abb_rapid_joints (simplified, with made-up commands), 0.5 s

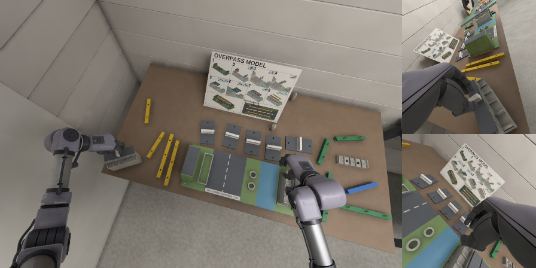R joints -25 20 128 10 -65 13, 349 -330 207, 0 0 -100, 100 0 0, 24, tips 15 27 124, 22 66 125, 5 66 125, -11 40 66, -27 38 59. L joints 9 31 83 67 -84 -78, 440 382 140, 0 0 -100, -30 95 0, 24, tips 15 -27 125, 22 -66 126, 5 -66 126, -11 -40 66, -27 -38 60. Torso joints 698. Base. Head 0 69. Camera 216 0 935, 36 0 -93, 0 -100 0
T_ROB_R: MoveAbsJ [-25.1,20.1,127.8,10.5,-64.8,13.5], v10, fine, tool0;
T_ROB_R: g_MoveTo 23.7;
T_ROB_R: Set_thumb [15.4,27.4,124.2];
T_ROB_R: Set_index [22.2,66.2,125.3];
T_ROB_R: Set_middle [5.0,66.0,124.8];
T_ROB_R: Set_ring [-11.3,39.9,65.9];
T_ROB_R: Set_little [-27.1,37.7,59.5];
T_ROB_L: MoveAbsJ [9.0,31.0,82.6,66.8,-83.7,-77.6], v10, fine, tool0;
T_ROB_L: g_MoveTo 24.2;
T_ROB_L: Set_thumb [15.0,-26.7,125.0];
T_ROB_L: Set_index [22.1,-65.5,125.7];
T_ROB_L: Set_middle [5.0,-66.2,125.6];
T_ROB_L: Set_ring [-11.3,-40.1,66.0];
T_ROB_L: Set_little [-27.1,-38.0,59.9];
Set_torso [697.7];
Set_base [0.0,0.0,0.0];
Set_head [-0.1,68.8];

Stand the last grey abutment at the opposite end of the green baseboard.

T_ROB_R: g_MoveTo 23.8;
T_ROB_R: Set_index [22.2,66.7,125.3];
T_ROB_R: Set_middle [5.0,66.6,124.8];
T_ROB_R: Set_ring [-11.5,40.1,65.3];
T_ROB_L: MoveAbsJ [10.1,29.2,77.9,65.2,-82.5,-81.1], v50, fine, tool0;
T_ROB_L: g_MoveTo 0.0;
T_ROB_L: Set_thumb [15.0,-38.1,124.8];
T_ROB_L: Set_index [20.6,-53.4,125.8];
T_ROB_L: Set_middle [5.0,-55.0,125.7];
T_ROB_L: Set_ring [-11.3,-39.3,66.0];
T_ROB_L: Set_little [-27.1,-38.0,60.0];
Set_base [0.0,0.1,0.0];
Set_head [-0.2,68.8];
